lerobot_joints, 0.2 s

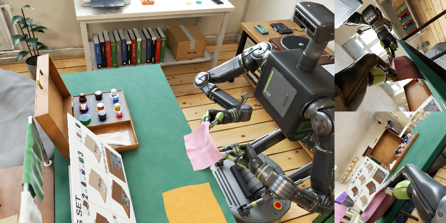R joints 47 23 -94 131 132 98 -7, 405 22 853, 71 70 8, 70 -71 -1, 0, tips 15 40 126, 25 50 126, 5 48 126, -10 43 56, -22 42 51. L joints 0 28 16 128 103 -71 -132, 406 169 858, 86 -50 -9, 51 86 -1, 0, tips 13 -44 125, 25 -49 125, 6 -53 128, -10 -42 56, -22 -42 51. Torso joints 236. Base. Camera 840 666 1635, -27 -67 -69, -95 30 8
{"right_j1.pos": 47.3, "right_j2.pos": 22.8, "right_j3.pos": -94.3, "right_j4.pos": 131.0, "right_j5.pos": 131.8, "right_j6.pos": 97.6, "right_j7.pos": -7.2, "right_grip.pos": 0, "right_thumb_x.pos": 15.0, "right_thumb_y.pos": 40.3, "right_thumb_z.pos": 125.7, "right_index_x.pos": 24.6, "right_index_y.pos": 49.7, "right_index_z.pos": 125.5, "right_middle_x.pos": 5.2, "right_middle_y.pos": 47.6, "right_middle_z.pos": 125.6, "right_ring_x.pos": -10.0, "right_ring_y.pos": 43.3, "right_ring_z.pos": 56.1, "right_little_x.pos": -21.9, "right_little_y.pos": 42.0, "right_little_z.pos": 50.9, "left_j1.pos": -0.1, "left_j2.pos": 27.5, "left_j3.pos": 16.2, "left_j4.pos": 127.8, "left_j5.pos": 102.8, "left_j6.pos": -71.0, "left_j7.pos": -131.7, "left_grip.pos": 0, "left_thumb_x.pos": 13.3, "left_thumb_y.pos": -44.0, "left_thumb_z.pos": 125.2, "left_index_x.pos": 25.4, "left_index_y.pos": -48.6, "left_index_z.pos": 125.2, "left_middle_x.pos": 6.4, "left_middle_y.pos": -52.8, "left_middle_z.pos": 127.7, "left_ring_x.pos": -9.7, "left_ring_y.pos": -42.4, "left_ring_z.pos": 55.8, "left_little_x.pos": -21.9, "left_little_y.pos": -41.6, "left_little_z.pos": 50.9, "t1.pos": 235.5, "forward.pos": 0.0, "left.pos": 0.0, "turn_left.pos": 0.0}

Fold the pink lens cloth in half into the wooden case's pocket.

{"right_j1.pos": 47.2, "right_j2.pos": 22.8, "right_j3.pos": -94.4, "right_j4.pos": 131.0, "right_j5.pos": 131.7, "right_j6.pos": 97.6, "right_j7.pos": -7.1, "right_grip.pos": 0, "right_thumb_x.pos": 16.1, "right_thumb_y.pos": 59.3, "right_thumb_z.pos": 119.1, "right_index_x.pos": 21.6, "right_index_y.pos": 41.2, "right_index_z.pos": 122.7, "right_middle_x.pos": 5.0, "right_middle_y.pos": 40.9, "right_middle_z.pos": 122.0, "right_ring_x.pos": -10.1, "right_ring_y.pos": 43.5, "right_ring_z.pos": 56.0, "right_little_x.pos": -21.6, "right_little_y.pos": 42.0, "right_little_z.pos": 50.9, "left_j1.pos": -0.2, "left_j2.pos": 27.5, "left_j3.pos": 16.4, "left_j4.pos": 127.8, "left_j5.pos": 102.9, "left_j6.pos": -71.0, "left_j7.pos": -131.8, "left_grip.pos": 0, "left_thumb_x.pos": 16.4, "left_thumb_y.pos": -62.6, "left_thumb_z.pos": 118.9, "left_index_x.pos": 21.4, "left_index_y.pos": -39.6, "left_index_z.pos": 122.2, "left_middle_x.pos": 5.8, "left_middle_y.pos": -40.8, "left_middle_z.pos": 121.7, "left_ring_x.pos": -9.9, "left_ring_y.pos": -42.3, "left_ring_z.pos": 55.8, "left_little_x.pos": -21.5, "left_little_y.pos": -41.3, "left_little_z.pos": 51.2, "t1.pos": 235.5, "forward.pos": -0.1, "left.pos": 0.0, "turn_left.pos": 0.0}
